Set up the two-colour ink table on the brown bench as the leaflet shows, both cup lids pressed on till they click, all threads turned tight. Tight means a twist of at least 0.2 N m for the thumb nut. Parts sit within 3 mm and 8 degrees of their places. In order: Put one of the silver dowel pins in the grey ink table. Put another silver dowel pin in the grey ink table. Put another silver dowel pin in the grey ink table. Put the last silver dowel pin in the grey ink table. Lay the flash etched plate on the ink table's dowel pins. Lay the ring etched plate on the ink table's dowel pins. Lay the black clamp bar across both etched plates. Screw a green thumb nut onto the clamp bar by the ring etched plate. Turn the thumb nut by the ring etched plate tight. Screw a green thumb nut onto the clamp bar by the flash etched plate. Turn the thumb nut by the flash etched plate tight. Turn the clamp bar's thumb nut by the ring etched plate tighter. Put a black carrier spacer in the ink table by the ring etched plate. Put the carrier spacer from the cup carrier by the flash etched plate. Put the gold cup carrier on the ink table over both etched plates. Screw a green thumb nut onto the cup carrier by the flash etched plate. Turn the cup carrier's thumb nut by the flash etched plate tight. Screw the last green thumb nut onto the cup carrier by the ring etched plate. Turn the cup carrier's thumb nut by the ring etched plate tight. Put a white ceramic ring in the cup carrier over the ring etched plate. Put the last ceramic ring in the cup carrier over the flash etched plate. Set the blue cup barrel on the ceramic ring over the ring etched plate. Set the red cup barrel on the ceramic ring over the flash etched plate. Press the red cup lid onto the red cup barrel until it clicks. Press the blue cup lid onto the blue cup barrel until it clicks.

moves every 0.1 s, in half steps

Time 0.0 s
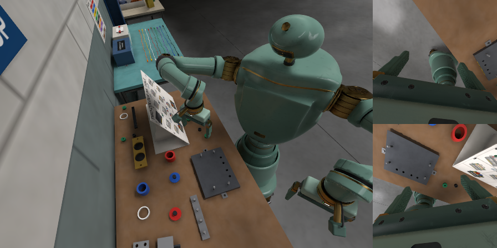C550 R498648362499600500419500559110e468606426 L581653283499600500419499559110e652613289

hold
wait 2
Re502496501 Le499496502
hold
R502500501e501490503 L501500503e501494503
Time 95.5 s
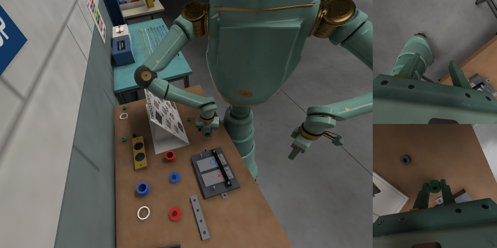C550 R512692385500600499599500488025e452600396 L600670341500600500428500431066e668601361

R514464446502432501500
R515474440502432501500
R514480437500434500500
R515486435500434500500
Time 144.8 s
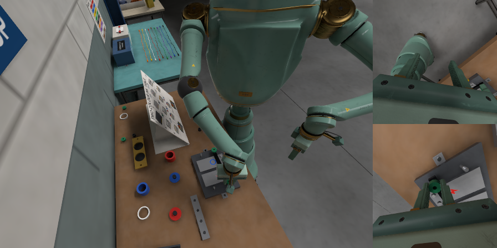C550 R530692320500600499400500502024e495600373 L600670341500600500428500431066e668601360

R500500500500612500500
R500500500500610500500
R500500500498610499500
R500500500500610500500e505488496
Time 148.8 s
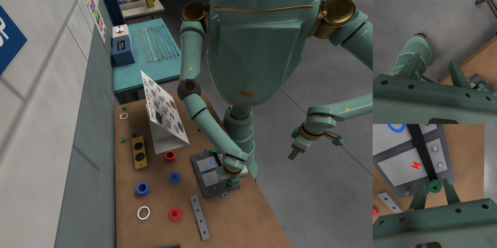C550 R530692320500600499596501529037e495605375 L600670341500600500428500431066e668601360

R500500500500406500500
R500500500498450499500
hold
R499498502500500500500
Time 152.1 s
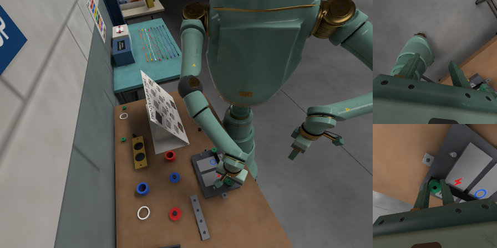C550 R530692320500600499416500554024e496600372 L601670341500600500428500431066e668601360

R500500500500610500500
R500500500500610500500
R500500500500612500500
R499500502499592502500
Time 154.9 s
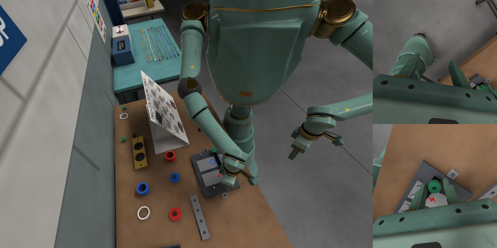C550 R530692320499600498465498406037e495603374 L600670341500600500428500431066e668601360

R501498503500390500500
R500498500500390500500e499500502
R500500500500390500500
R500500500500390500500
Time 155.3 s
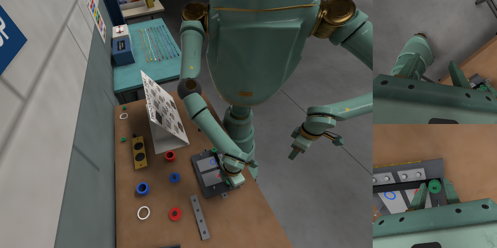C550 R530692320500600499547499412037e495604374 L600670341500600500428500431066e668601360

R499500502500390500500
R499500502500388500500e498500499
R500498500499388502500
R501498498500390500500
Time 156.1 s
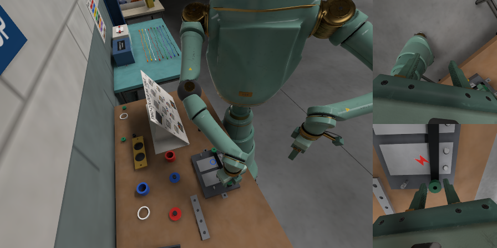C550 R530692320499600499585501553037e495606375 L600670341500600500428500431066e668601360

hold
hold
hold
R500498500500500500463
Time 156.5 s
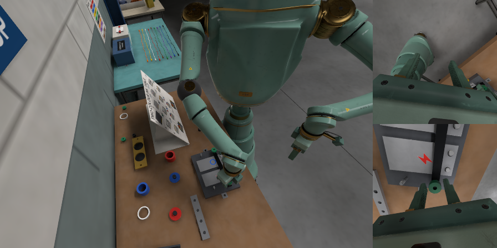C550 R530692320500600499581501558037e495605375 L600670341500600500428500431066e668601360

hold
hold
hold
R500500500500518500500
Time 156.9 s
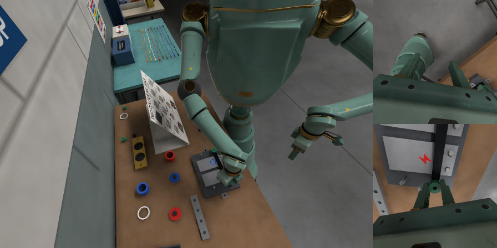C550 R530692320500600499582501557024e495605375 L600670341500600500428500431066e668601360

R500500500498562499500
R500500500498598499500
R500500500500610500500
R500500500500610500500e502492497
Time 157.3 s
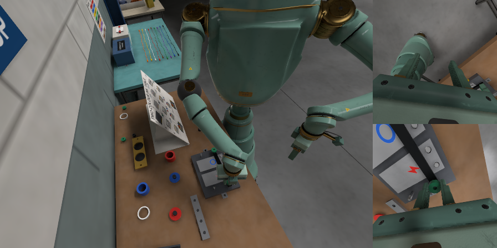C550 R530692320500600499599500489024e495605375 L600670341500600500428500431066e668601360

R500500500498608499500
R500500500498610499500
R500500500500612500500
R500500500498610499500
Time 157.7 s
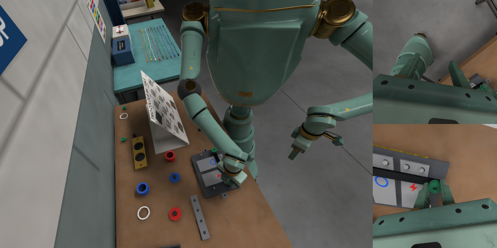C550 R530692320500600499558499419024e495604375 L600670341500600500428500431066e668601360

R500500500498610499500e502492497
R500500500498612499500
R500500500498610499500
R500500500498610499500
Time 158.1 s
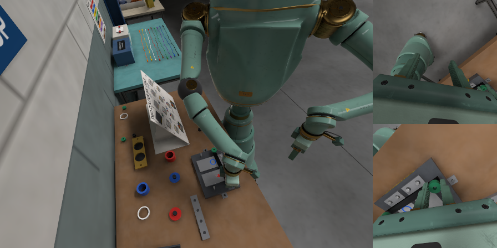C550 R530692320500600499488499401024e495603374 L601670341500600500428500431066e668601361

R500500500498612499500e500492496
R500500500498610499500
R500500500498610499500
R499500502498610499500
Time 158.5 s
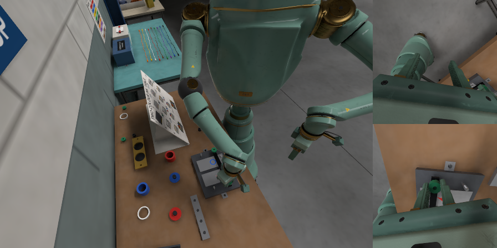C550 R530692320500600499418499443024e496602374 L600670341500600500428500431066e668601360

R499500502498612499500e498490495
R499500502500612500500
R499500502500612500500
R499500502500610500500
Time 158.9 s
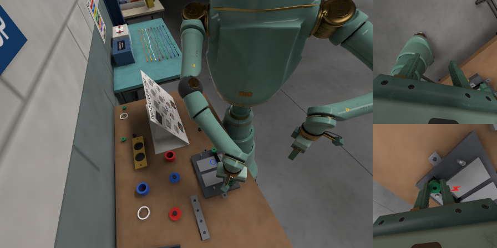C550 R530692320500600499406500534024e496601373 L601670341500600500428500431066e668601360

R499500502500610500500
R499500502500612500500e506488494
R500500500500612500500
R500500500500610500500
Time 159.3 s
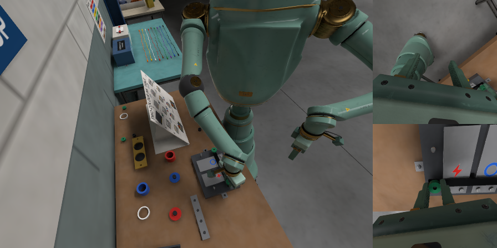C550 R530692320500600499463501593024e497599372 L601670341500600500428500431066e668601360

R500500500500608500500
R500500500500594500500
R500500500499550502500
hold
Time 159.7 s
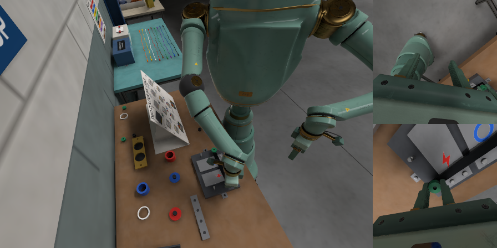C550 R530693320500600499516501599024e497598372 L600670341500600500428500431066e668601360

hold
R500500500500500500513
hold
hold
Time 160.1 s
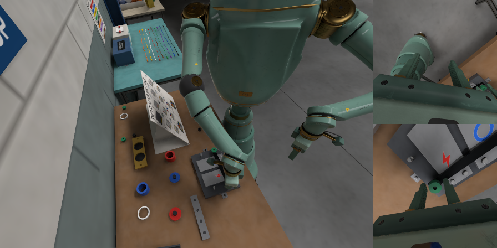C550 R530693320500600499516501599037e497598372 L601670341500600500428500431066e668601360

hold
R499498502500496500500
R499498502500462500500
R500500500500418500500e499500502
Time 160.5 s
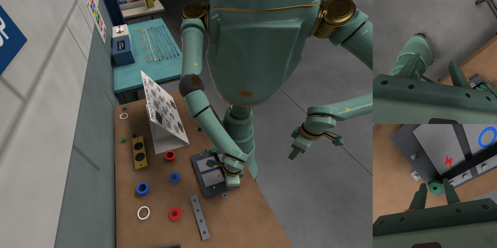C550 R530692320500600499505501600037e497598372 L600670341500600500428500431066e668601360

R500500500500394500500
R500498500500388500500
R499500502500390500500
R502500501500390500500
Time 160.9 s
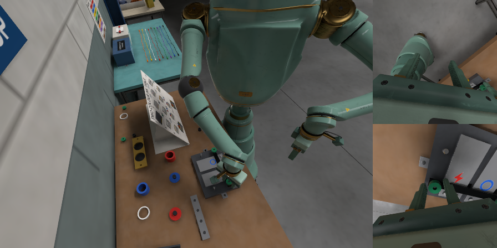C550 R530693320500600499429501571037e496600372 L600670341500600500428500431066e668601360

R500498500500390500500e499502502
R499500502500390500500
R500500500500390500500
R499500502500390500500
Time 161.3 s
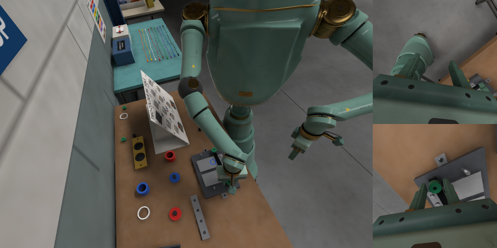C550 R530693320500600499401500484037e496602373 L601670341500600500428500431066e668601361

R499498502500390500500e497502501
R502500501500388500500
R503500499500388500500
R500500500500390500500
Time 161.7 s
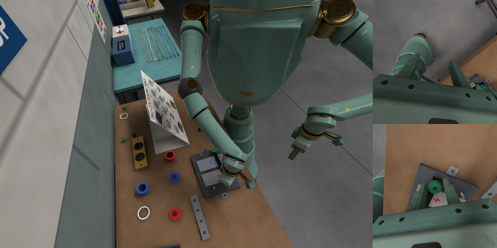C550 R530693320500600499446499416037e496603374 L601670341500600500428500431066e668601360

R499498502499390502500e497502501
R499498502499390502500
R500498500500388500500
R500500500500388500500
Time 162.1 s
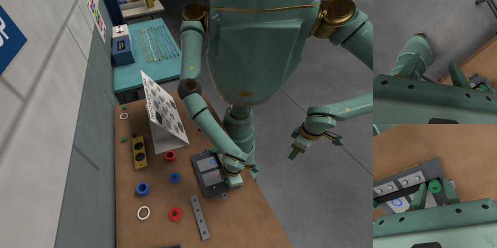C550 R530692320500600499528499404037e495604374 L600670341500600500428500431066e668601360

R500500500500388500500e500500500
R500500500500390500500
R500498500500390500500
R501500503500390500500
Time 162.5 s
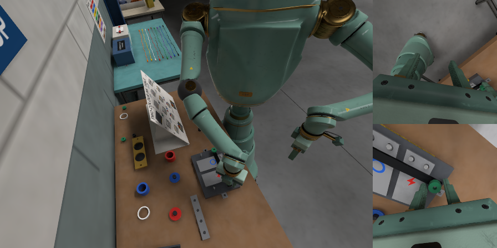C550 R530693320500600499590500457037e495605375 L600670341500600500428500431066e668601360

R500500500500390500500
R500500500500390500500e500498500
R500498500500390500500
R500498500500392500500
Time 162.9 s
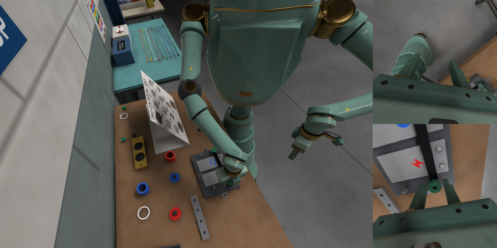C550 R530692320499600499592501538037e495605375 L600670341500600500428500431066e668601360

R499500502500426500500
hold
R500500500500496500500
hold
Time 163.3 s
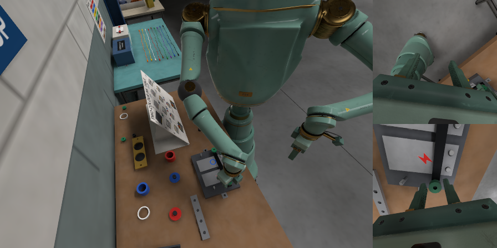C550 R530693320499600499581501558037e495606375 L600670341500600500428500431066e668601360

hold
R501498503500500500463
hold
hold
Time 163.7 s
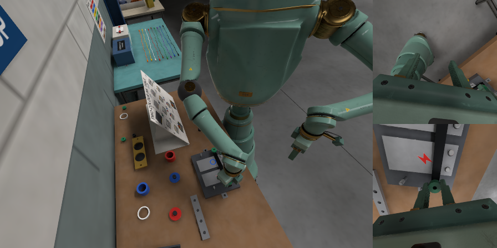C550 R530693320499600499581501558024e495606375 L600670341500600500428500431066e668601360

hold
R499500502500504500500
R499500502500538500500
R499500502500582500500
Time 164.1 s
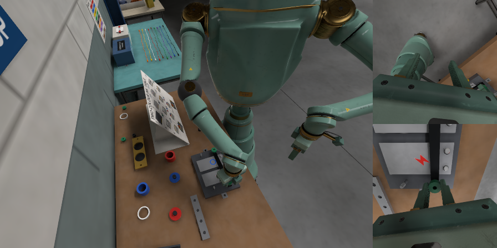C550 R530693320499600499591501541024e495606375 L601670341500600500428500431066e668601360

R500500500498606499500e499492497
R500500500498612499500
R500500500500610500500
R500500500500610500500
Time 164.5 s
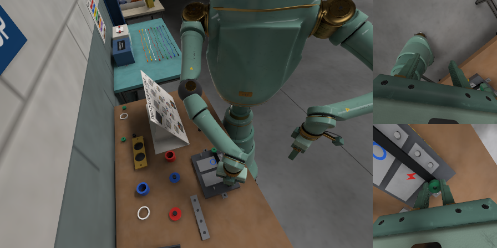C550 R530693320500600499595500469024e495605375 L601670341500600500428500431066e668601360

R500500500498610499500e497494496
R500500500498610499500
R500500500500612500500
R500500500500612500500
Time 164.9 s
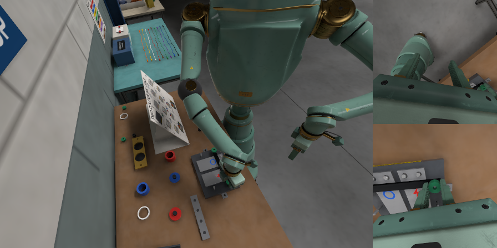C550 R530693320500600499529499404024e495604375 L600670341500600500428500431066e668601360

R500500500498612499500e500492496
R500500500498610499500
R500500500498612499500
R500500500498608499500
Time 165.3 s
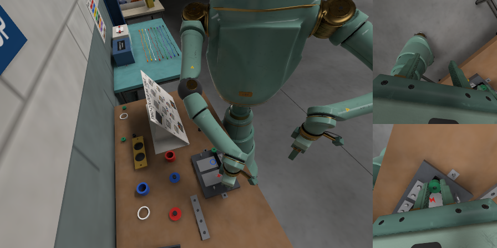C550 R530693320500600499457499410024e495603374 L601670341500600500428500431066e668601360

R500500500498590499500
R500500500498568499500e500492496
R500500500500554500500
R500500500500550500500
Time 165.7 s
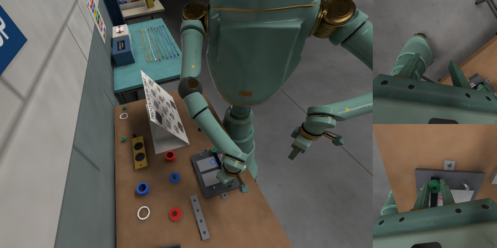C550 R530693320500600499415499447024e496602373 L600670341500600500428500431066e668601360

R500500500500550500500
R500500500500550500500
R500500500500552500500
R500500500500552500500
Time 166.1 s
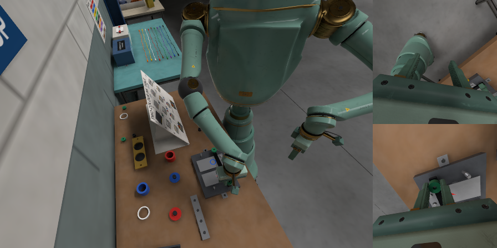C550 R530693320500600499401500488024e496602373 L600670341500600500428500431066e668601360

R500500500500550500500
R500500500499552502500
R500500500499552502500e502492497
R500500500500550500500
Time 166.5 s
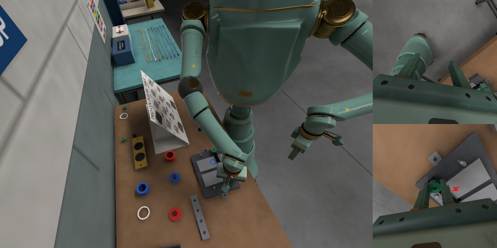C550 R530693320500600499404500527024e496601373 L600670341500600500428500431066e668601360

R500500500500550500500
R500500500499550502500
R500500500499552502500
R500500500500552500500
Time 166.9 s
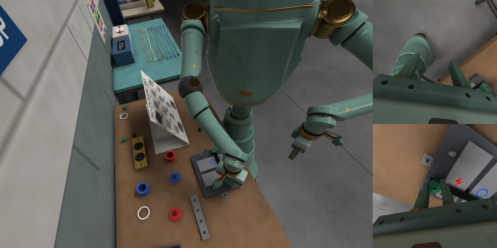C550 R530693320500600499417500556024e496601373 L600670341500600500428500431066e668601360

R500498500500542500500
R500500500500492500500
hold
hold
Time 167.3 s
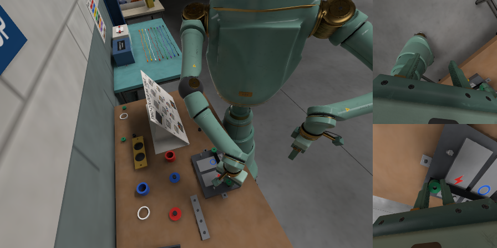C550 R530693320500600499422500562024e496601373 L600670341500600500428500431066e668601360

hold
hold
R500500500500498500517
hold
hold
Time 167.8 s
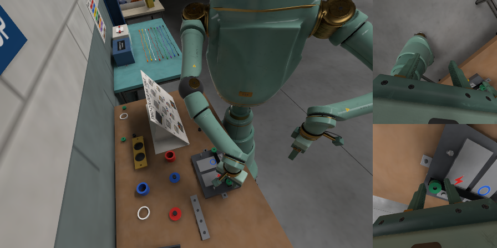C550 R530693320500600499421500562041e496601373 L601670341500600500428500431066e668601360

R501498503500498500500
R501496503
R499484502
R498472503500494500500
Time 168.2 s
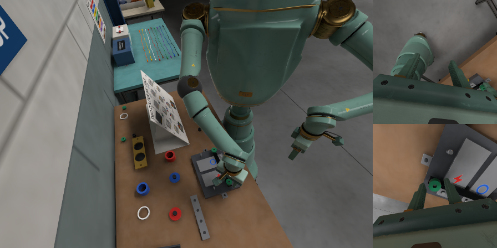C550 R530691320500600499420500561041e495600372 L601670341500600500428500431066e668601360

R493468517500460500500
R490470531500424500500
R486476542500408500500e445474504
R483484550500402500500e449480506
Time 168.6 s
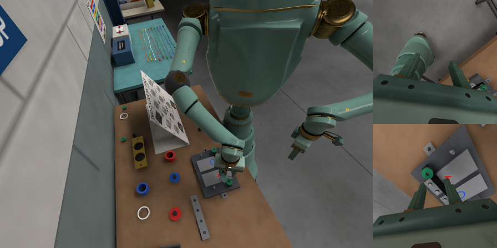C550 R528685326500600498402500518041e485594373 L600670341500600500428500431066e668601360

R484490553502404501500
R484492553502404501500
R484494553502406501500
R484494553502404501500
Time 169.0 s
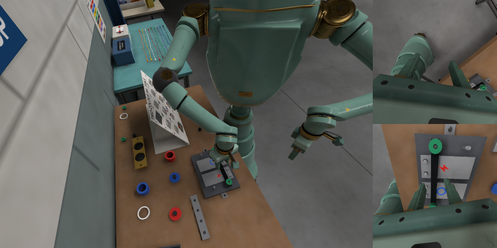C550 R524683339500600498420499440041e474593376 L600670341500600500428500431066e668601360

R484496553502404501500
R482496552502404501500e466494515
R483496550502408501500e469490515
R484498553502406501500e471494516
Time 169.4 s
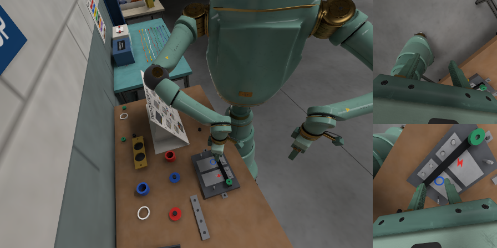C550 R520683350500600498480498402041e466591379 L600670341500600500428500431066e668601360

R484502553502406501500e472496517
R485506551502408501500e472496517
R488512539500420500500
R491516529502436501500
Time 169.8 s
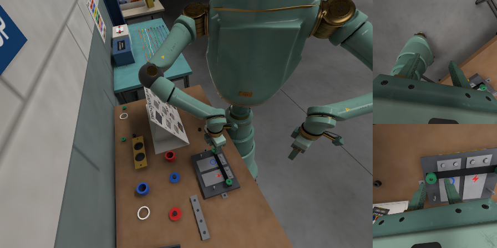C550 R518684359500600498538498408041e461591383 L600670341500600500428500431066e668601360

R496512516502464501500
hold
hold
hold
R503510502501502498500
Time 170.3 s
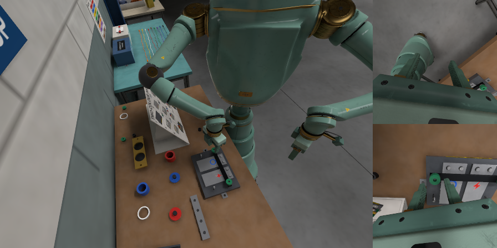C550 R517686361500600499553499415041e461592384 L600670341500600500428500431066e668601360

R507522504501504498500
R505530503
R502532501
R502520501
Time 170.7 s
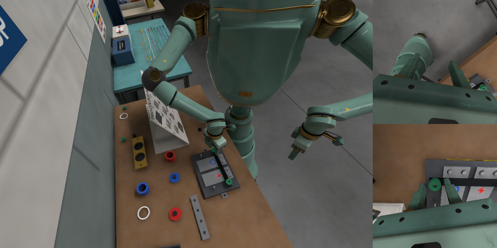C550 R518692361500600499551499414041e463596384 L600670341500600500428500431066e668601360

hold
hold
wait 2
R500500500500500500460
hold
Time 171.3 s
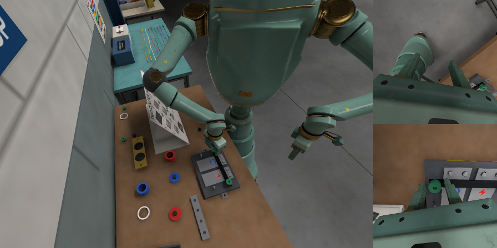C550 R518693361500600499551499414029e463597384 L600670341500600500428500431066e668601360

hold
hold
R500498500500512500500
R500498500500534500500
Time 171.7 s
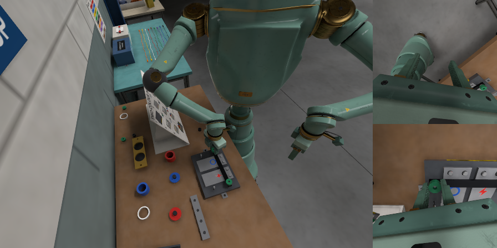C550 R518693361500600499548499412025e463597384 L600670341500600500428500431066e668601360

R500498500500548500500
R500498500500554500500
R500498500500554500500
R500498500500554500500
